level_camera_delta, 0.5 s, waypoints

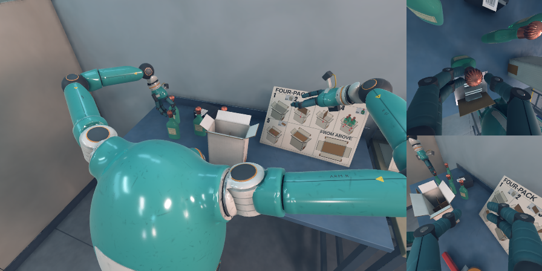R 340 421 674, -46 53 71, 84 0 54, 46, tips 0 -32 145, 12 31 146, -12 31 146. L -207 599 909, 33 94 -9, 83 -34 -45, 35, tips 0 26 146, 12 -26 147, -12 -25 147. Base. Camera 1624, -4 64 76, 100 5 0

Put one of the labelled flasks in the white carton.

R500500500500500500501t500500500i500500500m500500500 L500500500500500500475t500496499i500511500m500511500 B500500500
